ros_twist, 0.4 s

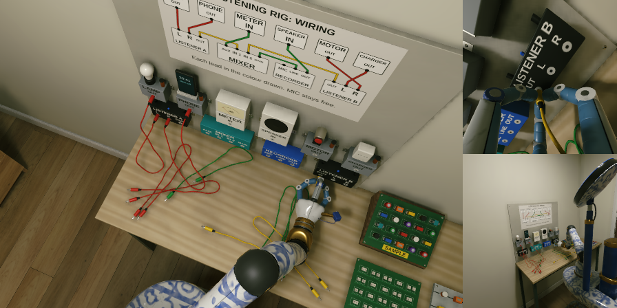R 673 -219 108, 100 1 -7, -7 1 -100, 10, tips 0 -12 133, 11 6 132, -12 7 133. Base. Camera 199 -93 1282, 35 13 -93, 38 -92 1

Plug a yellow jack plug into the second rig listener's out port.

twist: {linear: {x: 0.000, y: 0.000, z: 0.000}, angular: {x: 0.00, y: 0.00, z: 0.00}}
gripper: {position: 0.000}
thumb: {thumb_x: 0.000, thumb_y: 0.033, thumb_z: -0.022}
index: {index_x: -0.042, index_y: -0.025, index_z: -0.033}
middle: {middle_x: 0.041, middle_y: -0.022, middle_z: -0.034}
cmd_vel: {linear: {x: 0.000, y: 0.000}, angular: {z: 0.000}}
